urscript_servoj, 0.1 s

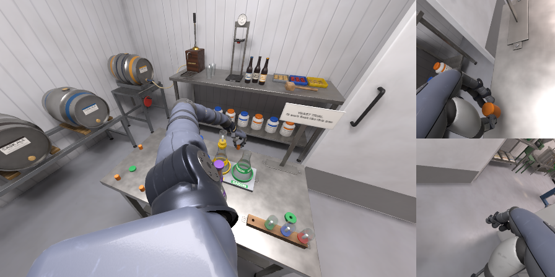R joints 104 33 -76 110 -108 97 -106, 516 -81 444, 0 0 -100, 100 0 0, 96, tips 15 -12 123, 21 106 124, 4 106 125, -13 107 122, -28 104 102. L joints 34 83 -69 62 140 -29 -59, 439 658 65, 0 0 -100, -100 8 0, 16, tips 15 -30 124, 24 -61 125, 6 -62 124, -9 -40 60, -21 -40 55. Torso joints 754. Head 75 41. Camera 73 82 694, 20 73 -66, 96 -27 0
servoj([1.8192, 0.5739, -1.3312, 1.9222, -1.8778, 1.6970, -1.8529]) # right
rq_move(0) # right
set_thumb([0.015, -0.012, 0.123]) # right
set_index([0.021, 0.106, 0.124]) # right
set_middle([0.004, 0.106, 0.125]) # right
set_ring([-0.013, 0.107, 0.122]) # right
set_little([-0.028, 0.104, 0.102]) # right
servoj([0.5944, 1.4443, -1.2072, 1.0834, 2.4476, -0.5044, -1.0381]) # left
rq_move(211) # left
set_thumb([0.015, -0.030, 0.124]) # left
set_index([0.024, -0.061, 0.125]) # left
set_middle([0.006, -0.062, 0.124]) # left
set_ring([-0.009, -0.040, 0.060]) # left
set_little([-0.021, -0.040, 0.055]) # left
set_torso([0.754])
set_head([1.3006, 0.7148])

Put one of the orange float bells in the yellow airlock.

servoj([0.6647, 1.5493, -1.1890, 1.2243, 2.2817, -0.5464, -0.8472]) # left
rq_move(250) # left
set_thumb([0.016, -0.041, 0.121]) # left
set_index([0.023, -0.054, 0.123]) # left
set_middle([0.006, -0.059, 0.123]) # left
set_ring([-0.009, -0.041, 0.057]) # left
set_little([-0.021, -0.041, 0.053]) # left
set_head([1.2988, 0.7152])
